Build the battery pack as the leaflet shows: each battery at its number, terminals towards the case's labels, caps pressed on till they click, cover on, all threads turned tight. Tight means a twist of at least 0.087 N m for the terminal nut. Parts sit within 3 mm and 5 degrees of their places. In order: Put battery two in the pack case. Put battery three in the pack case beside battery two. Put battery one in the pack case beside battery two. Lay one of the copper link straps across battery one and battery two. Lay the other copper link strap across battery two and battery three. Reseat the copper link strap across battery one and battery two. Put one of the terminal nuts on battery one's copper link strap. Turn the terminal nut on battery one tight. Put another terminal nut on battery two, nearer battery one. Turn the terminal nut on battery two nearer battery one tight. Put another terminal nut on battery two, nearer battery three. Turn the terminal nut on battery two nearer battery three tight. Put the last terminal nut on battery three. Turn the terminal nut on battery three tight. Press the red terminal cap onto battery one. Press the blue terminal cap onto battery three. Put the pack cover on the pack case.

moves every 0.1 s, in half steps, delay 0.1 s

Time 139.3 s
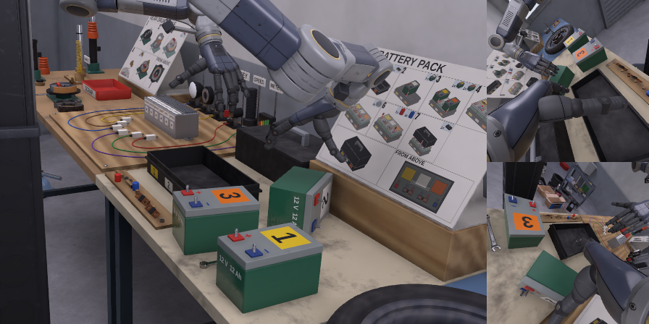C519 R539597539500600500408500539096t515467610i521626611m504626613r488625609l471620589e527535467 L487581592500600500448500586085t605497584i525398626m497396630r487404624l464384593e400524618

R500556498m500494504r500496503l500495504
R499558496t500502502i500497501m500499500r500498501l500497503
R498554498500500500500t500508503i500492503m500496500
R498546498t500497498i500500501m500499501
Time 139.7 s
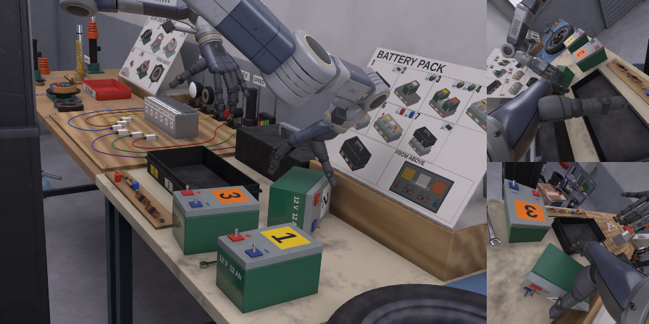C519 R539609539500600500408500540096t515477617i521616618m504618618r488618615l472613596e525538470 L487581592500600500448500586085t605497584i525398626m497396630r487404624l464384593e400524618

R498538498t500499499i500501500
R498524498t500505502i500499501m500499501
R498508498t500499500i500501499m500501500 L501498496
Rt500499500m500501500
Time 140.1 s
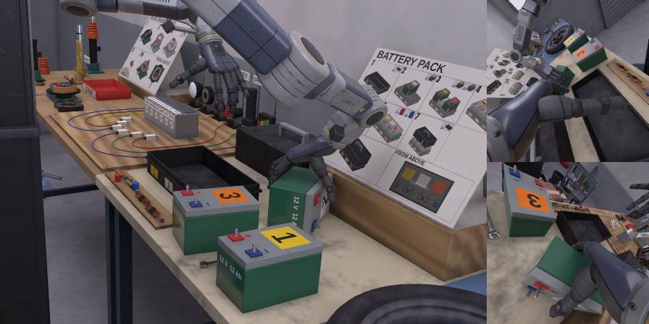C519 R539617539500600500408500540096t515480619i521614619m504616619r488617615l472614595e523539475 L487581592500600500448500586085t605497584i525398626m497396630r487404624l464384593e400524618

Rm500501500
Ri500500501m500499500r500501500l500499501 L498498498
Rt500505502i500495503m500494503r500496503l500495504
Rr500496503
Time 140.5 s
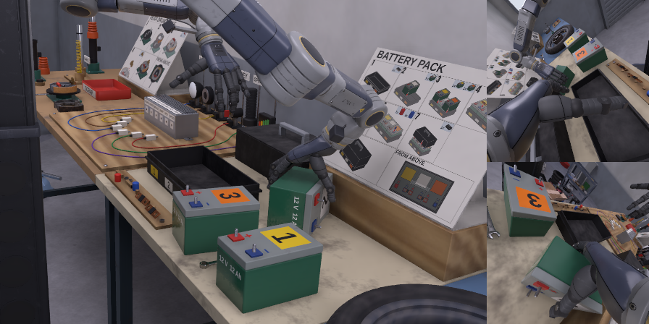C519 R539617539500600500408500540096t515478618i521616619m504616619r488618615l472613596e523539475 L487581592500600500448500586085t605497584i525398626m497396630r487404624l464384593e400524618

Rt500505502i500493504m500495503r500495503l500496503
Rt500502501i500495503m500496503r500495503l500492505
Ri500499500m500496503r500495503
Rt500498499i500499499m500495502r500495503
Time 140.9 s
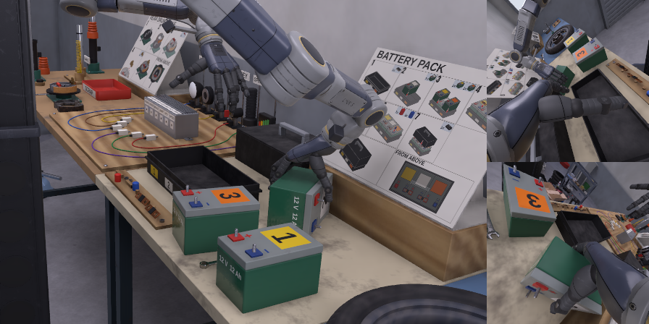C519 R539616539500600500408500540096t515483620i521611622m504610624r488611619l472605601e523539475 L487581592500600500448500586085t605497584i525398626m497396630r487404624l464384593e400524618

Rt500495498m500494501r500495502l500502499
Rm500494501r500495501
Ri500503499m500494500r500495500
Rt500499499i500503499m500495500r500495500
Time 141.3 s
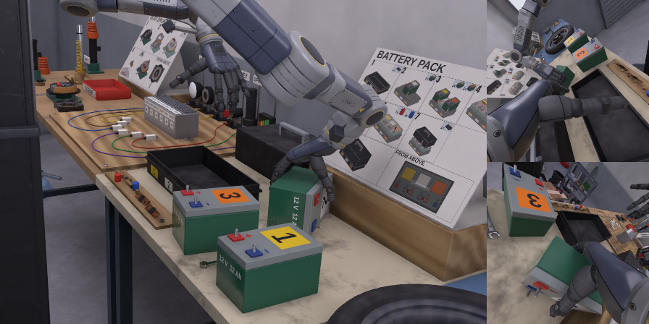C519 R539617539500600500408500540096t515478618i521611621m504603625r488605622l471607601e523539475 L487581592500600500448500586085t605497584i525398626m497396630r487404624l464384593e400524618

Rt500502501m500501500r500498500l500498501
Rt500510504i500498501m500499501r500501500
R499500496i500497501m500499500
Ri500497501m500498500r499500500l500501499
Rt500505501i500497501m500497500r500499500
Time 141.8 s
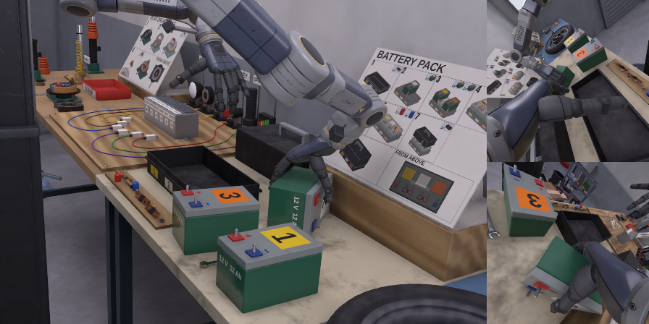C519 R539617539500600500408500540096t515486621i521611621m504602626r488603621l472606601e523539475 L487581592500600500448500586085t605497584i525398626m497396630r487404624l464384593e400524618

Rt500504501i500497501m500496500r500498500
Rt500505501i500496501m500495500
Rt500505501i500496501m500494500
Rt501506502r500497501
Rt501506502i500498502m500493501
Rt501507502i500495503m500497501r500499500l500498501
Rt503520503i500483504m500483500r500487501l499495504
Rt504534504m500484500l497486507
Rt503534504i500483503l496485507
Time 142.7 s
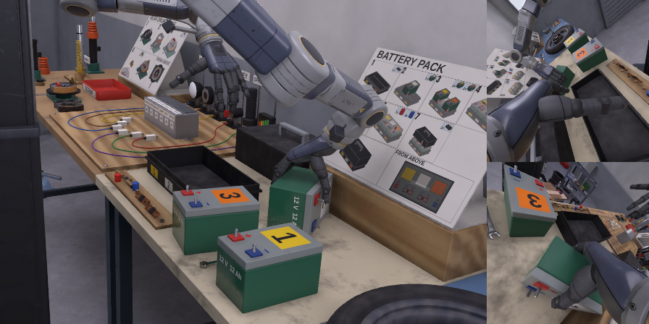C519 R539617539499600500408500540096t515490623i521607623m504600626r487600622l471605601e523539475 L487581592500600500448500586085t605497584i525398626m497396630r487404624l464384593e400524618

Rt502536503i500488502l496485506
Ri500490502l496484506
Rr501491501l495484506
Rr501490501
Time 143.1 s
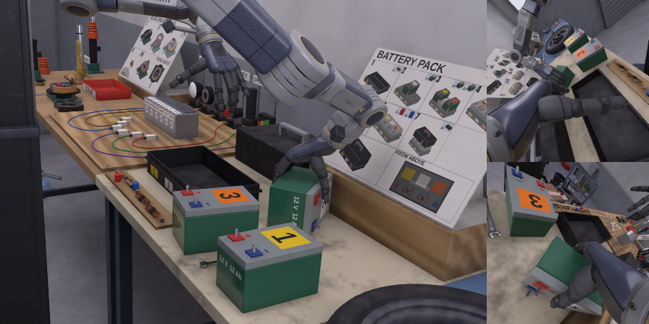C519 R539616539499600501408499538096t517490623i520602623m503599626r487599622l469601604e523539475 L487581592500600500448500586085t605497584i525398626m497396630r487404624l464384593e400524618

Rt500537502l495484505
Rt499537502
hold
Rt497536502i502488503
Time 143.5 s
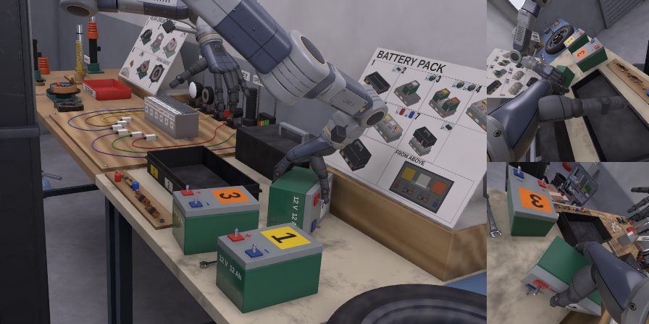C519 R539616539500600501407499537095t518491623i520603623m503600626r486599622l467600604e523539475 L487581592500600500448500586085t605497584i525398626m497396630r487404624l464384593e400524618

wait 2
R498498498
R498494498
R498490498
R498486498
hold
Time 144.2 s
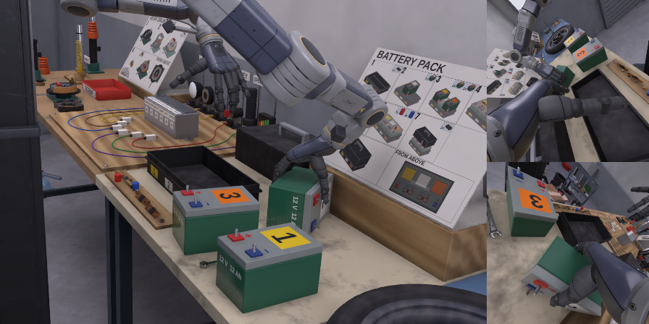C519 R539616539499600500407499538096t518491623i520604622m502600626r486599622l466600604e523539475 L487581592500600500448500586085t605497584i525398626m497396630r487404624l464384593e400524618

R500486500
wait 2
R500486500
R500482500
R500478500
